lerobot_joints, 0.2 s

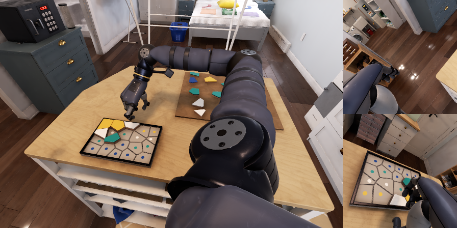R joints 60 86 -62 98 123 -78 -77, 415 -401 60, 0 0 -100, 10 100 0, 29, tips 16 17 107, 16 78 108, 6 43 74, -10 40 66, -21 39 59. L joints 94 12 -69 82 56 -97 63, 610 -9 232, 0 0 -100, -100 0 0, 96, tips 15 12 123, 21 -106 124, 4 -106 125, -13 -107 122, -28 -104 102. Torso joints 635. Base. Head -61 44. Camera 90 -72 496, 35 -63 -70, -88 -48 0
{"right_j1.pos": 59.9, "right_j2.pos": 85.5, "right_j3.pos": -62.5, "right_j4.pos": 98.4, "right_j5.pos": 123.1, "right_j6.pos": -77.5, "right_j7.pos": -76.9, "right_grip.pos": 30, "right_thumb_x.pos": 16.0, "right_thumb_y.pos": 16.6, "right_thumb_z.pos": 106.7, "right_index_x.pos": 16.4, "right_index_y.pos": 77.7, "right_index_z.pos": 107.5, "right_middle_x.pos": 6.1, "right_middle_y.pos": 43.4, "right_middle_z.pos": 74.0, "right_ring_x.pos": -9.8, "right_ring_y.pos": 40.3, "right_ring_z.pos": 65.9, "right_little_x.pos": -21.1, "right_little_y.pos": 39.1, "right_little_z.pos": 59.4, "left_j1.pos": 94.1, "left_j2.pos": 11.6, "left_j3.pos": -69.3, "left_j4.pos": 82.4, "left_j5.pos": 55.7, "left_j6.pos": -97.1, "left_j7.pos": 62.7, "left_grip.pos": 100, "left_thumb_x.pos": 15.1, "left_thumb_y.pos": 12.0, "left_thumb_z.pos": 123.1, "left_index_x.pos": 21.1, "left_index_y.pos": -105.7, "left_index_z.pos": 124.2, "left_middle_x.pos": 4.0, "left_middle_y.pos": -106.2, "left_middle_z.pos": 125.3, "left_ring_x.pos": -12.5, "left_ring_y.pos": -106.9, "left_ring_z.pos": 121.5, "left_little_x.pos": -28.1, "left_little_y.pos": -104.4, "left_little_z.pos": 102.2, "t1.pos": 634.8, "forward.pos": 0.0, "left.pos": 0.0, "turn_left.pos": 0.0, "pan.pos": -61.1, "tilt.pos": 44.2}

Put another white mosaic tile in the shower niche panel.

{"right_j1.pos": 56.9, "right_j2.pos": 94.7, "right_j3.pos": -64.1, "right_j4.pos": 99.2, "right_j5.pos": 128.8, "right_j6.pos": -76.0, "right_j7.pos": -83.7, "right_grip.pos": 30, "right_thumb_x.pos": 16.0, "right_thumb_y.pos": 16.6, "right_thumb_z.pos": 107.3, "right_index_x.pos": 16.4, "right_index_y.pos": 77.8, "right_index_z.pos": 107.6, "right_middle_x.pos": 6.1, "right_middle_y.pos": 43.4, "right_middle_z.pos": 74.1, "right_ring_x.pos": -9.8, "right_ring_y.pos": 40.4, "right_ring_z.pos": 65.9, "right_little_x.pos": -20.8, "right_little_y.pos": 39.2, "right_little_z.pos": 59.4, "left_j1.pos": 94.1, "left_j2.pos": 11.5, "left_j3.pos": -69.4, "left_j4.pos": 82.4, "left_j5.pos": 55.7, "left_j6.pos": -97.1, "left_j7.pos": 62.8, "left_grip.pos": 100, "left_thumb_x.pos": 15.1, "left_thumb_y.pos": 12.0, "left_thumb_z.pos": 123.1, "left_index_x.pos": 21.1, "left_index_y.pos": -105.7, "left_index_z.pos": 124.2, "left_middle_x.pos": 4.0, "left_middle_y.pos": -106.2, "left_middle_z.pos": 125.3, "left_ring_x.pos": -12.5, "left_ring_y.pos": -106.9, "left_ring_z.pos": 121.5, "left_little_x.pos": -28.1, "left_little_y.pos": -104.4, "left_little_z.pos": 102.2, "t1.pos": 634.8, "forward.pos": 0.0, "left.pos": 0.0, "turn_left.pos": 0.0, "pan.pos": -61.0, "tilt.pos": 44.2}
